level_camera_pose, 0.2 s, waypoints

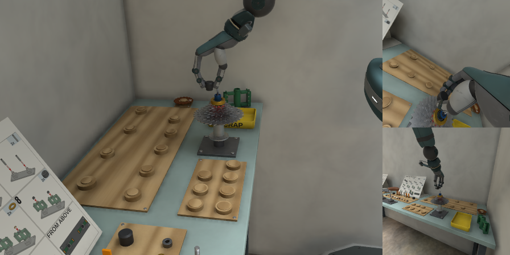R 30 329 939, -7 99 -12, -93 -2 37, 18, tips 15 29 124, 24 62 125, 7 62 125. Base. Camera 533, -2 44 90, 100 5 0
R508582485493599488407498537018t500500500i500500500m500500500 B500500500

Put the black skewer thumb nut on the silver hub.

R513583491493599488409499542003t500508498i499495499m499496499
